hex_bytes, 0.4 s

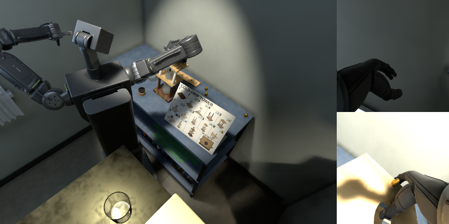R 122 905 1177, -1 100 1, 78 0 62, 71, tips 12 -2 105, 20 82 105, 5 82 105, -8 34 55, -18 33 50. L -633 691 1069, -20 95 25, 58 32 -75, 33, tips 12 -17 105, 20 -62 106, 6 -62 105, -9 -34 55, -18 -33 50. Base. Camera 1952, 3 78 63, 100 -4 0

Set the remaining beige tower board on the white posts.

86C7987968157F176F60D8008008008008008008008008008008008008008008008078017FF8008008009988008008008008008008008008008008008008008008007FF8047FF
